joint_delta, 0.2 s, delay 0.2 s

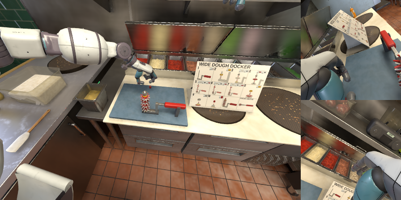R joints 111 35 -53 102 68 -111 54, 681 -125 1463, 0 0 -100, 100 0 0, 119, tips 21 -14 152, 30 130 154, 6 130 155. L joints 117 54 -116 100 116 -37 -32, 705 189 1038, 0 -4 -100, -46 89 -4, 16, tips 25 -33 133, 26 -83 135, 9 -55 93. Torso joints 529. Base. Head 14 48. Camera 153 20 1504, 65 17 -74, 25 -97 0

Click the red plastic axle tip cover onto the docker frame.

R500501501501501500501500 L371419588310610448271501t500500500m500500500 B500500500 E500499
